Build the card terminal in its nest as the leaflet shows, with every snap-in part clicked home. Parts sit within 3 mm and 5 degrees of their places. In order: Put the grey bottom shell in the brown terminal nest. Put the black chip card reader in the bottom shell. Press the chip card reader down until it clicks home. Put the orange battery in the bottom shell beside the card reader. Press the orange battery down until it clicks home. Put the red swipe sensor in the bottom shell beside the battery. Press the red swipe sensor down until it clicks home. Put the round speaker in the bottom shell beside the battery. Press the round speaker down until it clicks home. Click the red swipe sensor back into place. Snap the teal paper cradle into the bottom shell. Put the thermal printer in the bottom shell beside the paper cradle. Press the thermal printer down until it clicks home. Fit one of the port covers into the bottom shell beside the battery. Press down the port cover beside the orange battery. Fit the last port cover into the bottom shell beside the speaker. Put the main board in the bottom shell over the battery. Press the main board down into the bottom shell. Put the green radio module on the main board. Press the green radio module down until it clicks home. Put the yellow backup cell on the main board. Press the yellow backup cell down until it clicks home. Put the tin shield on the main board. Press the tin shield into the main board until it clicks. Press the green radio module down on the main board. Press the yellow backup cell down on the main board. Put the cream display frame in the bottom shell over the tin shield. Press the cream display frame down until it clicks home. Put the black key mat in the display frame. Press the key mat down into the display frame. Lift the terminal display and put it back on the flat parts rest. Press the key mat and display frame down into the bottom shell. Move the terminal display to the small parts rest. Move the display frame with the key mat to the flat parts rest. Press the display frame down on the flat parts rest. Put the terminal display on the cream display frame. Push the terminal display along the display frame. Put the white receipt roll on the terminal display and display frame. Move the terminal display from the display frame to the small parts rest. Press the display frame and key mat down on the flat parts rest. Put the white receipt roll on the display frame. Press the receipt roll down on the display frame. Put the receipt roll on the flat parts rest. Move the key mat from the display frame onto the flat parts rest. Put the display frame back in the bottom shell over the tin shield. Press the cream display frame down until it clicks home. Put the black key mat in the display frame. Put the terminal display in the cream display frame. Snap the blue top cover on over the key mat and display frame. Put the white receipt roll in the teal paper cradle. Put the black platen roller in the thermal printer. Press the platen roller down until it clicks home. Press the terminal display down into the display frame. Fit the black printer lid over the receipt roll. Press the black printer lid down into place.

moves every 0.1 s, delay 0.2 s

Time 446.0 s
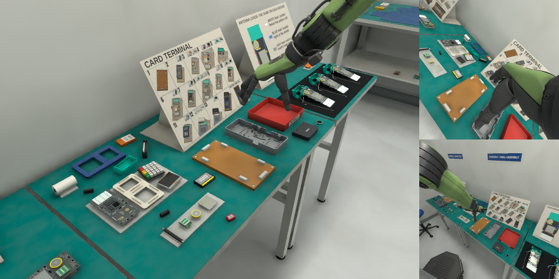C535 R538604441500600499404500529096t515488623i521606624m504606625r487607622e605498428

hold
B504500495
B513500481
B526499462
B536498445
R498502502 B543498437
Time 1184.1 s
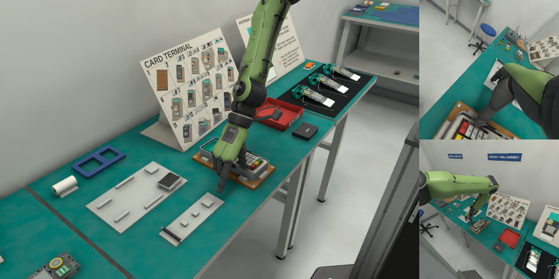C535 R518643414505600503442505419070t517489623i516604624m506544574r490540566e547534471

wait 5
R501500501500501501500
R499500499499502502500
R498500497498502502500
R498500497498502502500
R499501498t500492496
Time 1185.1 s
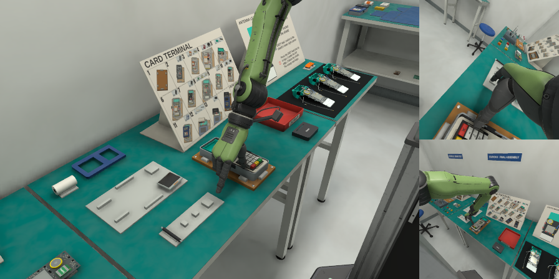C535 R517643413503600502440503420073t516486622i516604624m506544574r490540566e548534471

Rt500494497
hold
hold
Rt501496498
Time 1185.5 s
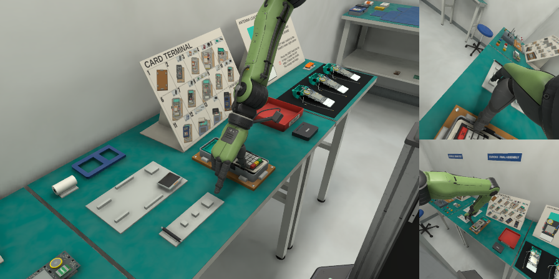C535 R516643413502600500439502421076t516482621i516604624m506544574r490540566e549536472

hold
Rt501496498
Rt501497498
hold
R500500500t499501501i499500500
R499500499
R499500499500500501500t499507503i500498500
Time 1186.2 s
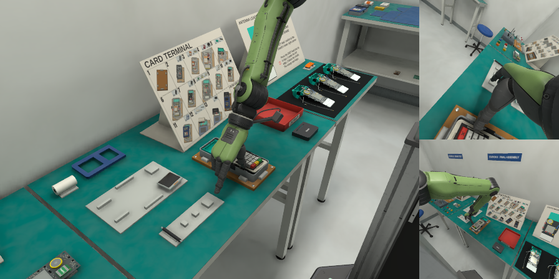C535 R516643413502600500439502421076t516483620i516604624m506544574r490540566e549536472

Rt500512504i500494502m500500499r500501499
R500500499t500514504i500492502m500500497r500500497
R499500499t500506501i500497500m500500501r500500501
R499500499t500501500i500497500m500500501r500500501
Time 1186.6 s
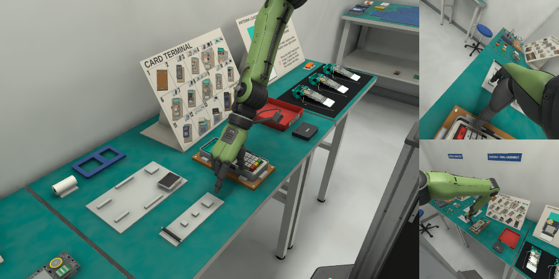C535 R516643413501600500439501421064t515492624i515600626m506544573r490540565e550536472

R499500499500500500500t500503501i500497501m500500498r500501499
Rt500498499i500507498m500500501r500500501
Rt500502500i500505499m500500501r500500501
Rt500506500i500499500m500500497r500500498
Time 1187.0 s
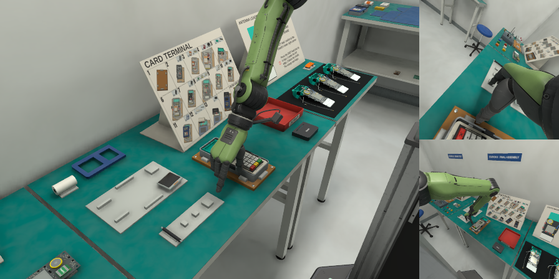C535 R516643412501600500439501421055t515497626i515592628m506544572r490541564e549537472

Rt500498500i500501500m500500501r500500501
Rt500501500i500498500m500499500r501500500
Rt500497499i500504499m500500502r500500502
Rt500504500i500498500m500500499r500500499
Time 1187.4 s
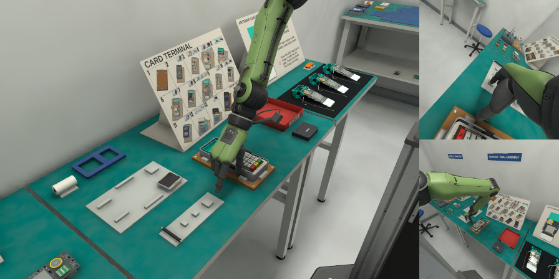C535 R516643412501600500439501421056t515498626i515596627m506543573r490540565e549537472

R501498500t500506501i500495501m500500497r500500497e502499501
R501493500t500496499i500502499m500500501r500500501e502494501
R500487500e501488500
R500485500e501486500
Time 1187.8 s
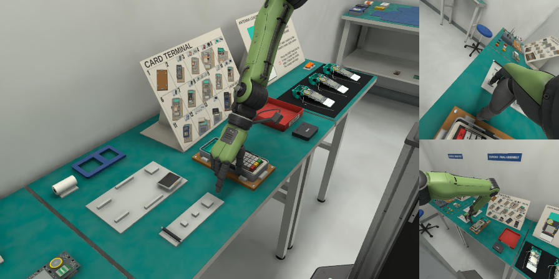C535 R516642412501600500439501421051t516502626i515593627m506543571r490540564e550537472

R500490500
hold
hold
hold
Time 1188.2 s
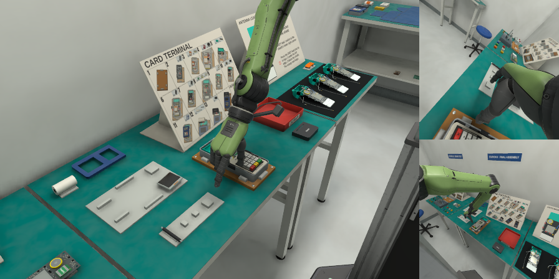C535 R516638412501600500439501421060t515495624i515598625m506543574r490540566e550532472

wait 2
Ri501501500m500500502
Rt500498500i503503500m499502516
Rt500495500i506505500m499520539
Rt500494499i506506499m500544545
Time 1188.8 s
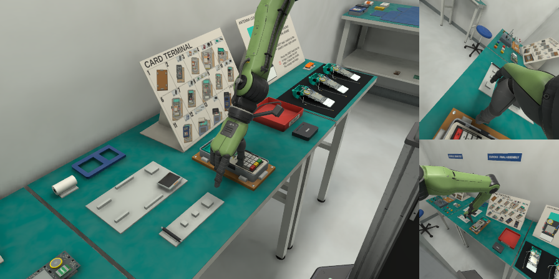C535 R516638412501600500439501421061t515495624i515599625m506543575r490540566e549532472

Ri505504499m501552531
Rt500498499m501537510
Rm501517501
Rm500511500
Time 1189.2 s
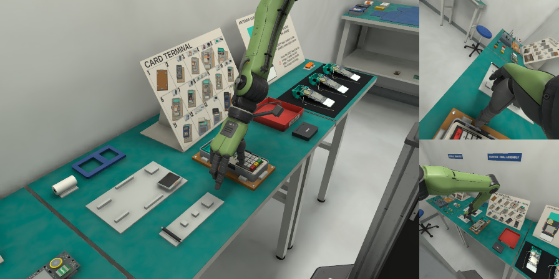C535 R516638412501600500439501421090t515489623i522606624m506584625r490540566e549532472

hold
hold
Rm500501499
hold
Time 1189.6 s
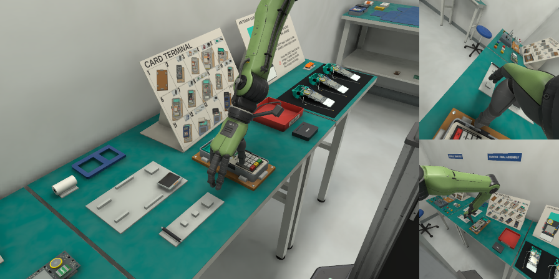C535 R516638412501600500439501421096t515488623i523605625m506605626r490540566e549532472

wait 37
R492498503t500503501i500498500m500497500
R482496507499499500500t500506502i500496501m500495501
R470492511499498500500m500499500
R462488512499498501500t500508502i501502500m500499501r500500499
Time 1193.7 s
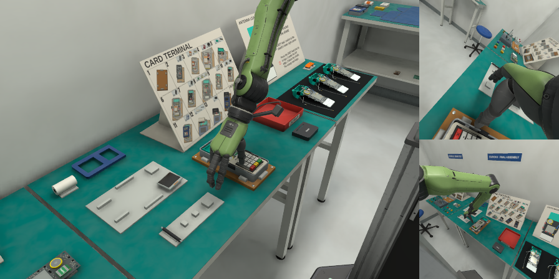C535 R515638413501600500439501421096t515489623i523603625m506605625r490540566e549531471

R459483511500498501500t500503500m500497500r500499500
R460480509500498501500t500503500i501497499m500491500
R461478507500497500500t500502499i500493499m500491499
R461475505500497500500t500503499m500496499r500501500
